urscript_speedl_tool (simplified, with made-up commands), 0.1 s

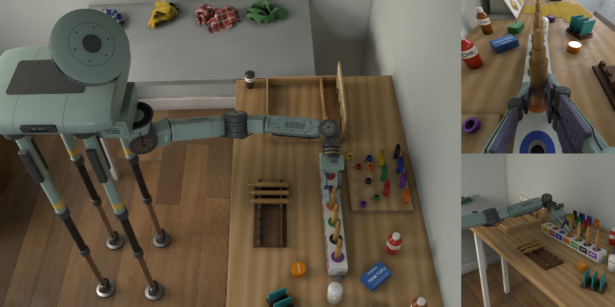R 249 1588 1087, -3 48 -88, -100 0 4, 19. Base. Camera 1680, -5 77 63, 100 7 0

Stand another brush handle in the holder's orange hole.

speedl(in_tool([-0.021, 0.003, 0.010, 0.00, 0.00, 0.00]), a=5)
rq_move(234)
set_base([0.000, 0.000, 0.00])
